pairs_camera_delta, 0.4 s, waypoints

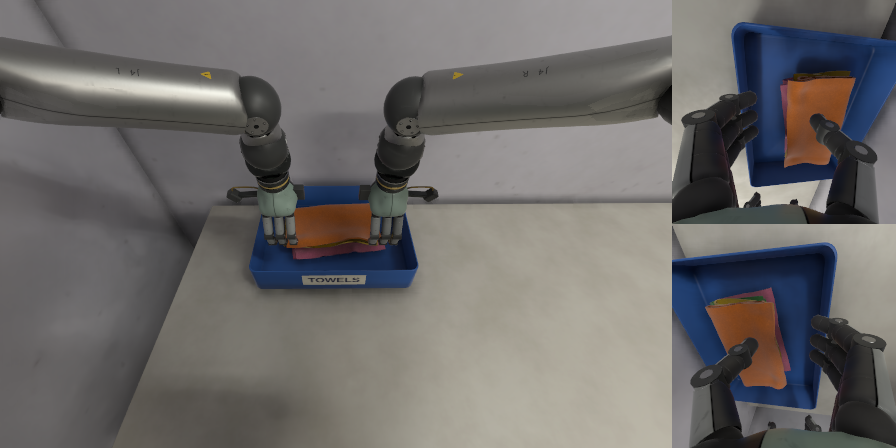R 102 1 639, -1 55 84, 2 84 -55, 61, tips 0 -40 145, 23 39 147, 0 38 146, -23 39 147. L -117 1 639, 0 55 83, -1 -83 55, 61, tips 0 40 145, 23 -39 147, 0 -39 147, -23 -39 147. Base. Head 0 48. Camera 663, 0 -67 -75

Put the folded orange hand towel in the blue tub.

R: position x=+27 y=+15 z=-57 rotation rx=-0.6 ry=+0.4 rz=+0.2 grip=+9 thumb thumb_x=+0 thumb_y=-5 thumb_z=+0 index index_x=+0 index_y=+4 index_z=+0 middle middle_x=+0 middle_y=+4 middle_z=+0 ring ring_x=+0 ring_y=+4 ring_z=+0 | L: position x=-26 y=+16 z=-58 rotation rx=-0.2 ry=-0.1 rz=+0.1 grip=+9 thumb thumb_x=+0 thumb_y=+5 thumb_z=+0 index index_x=+0 index_y=-4 index_z=+0 middle middle_x=+0 middle_y=-4 middle_z=+0 ring ring_x=+0 ring_y=-4 ring_z=+0 | base forward=+0 left=+0 turn_left=+0.0
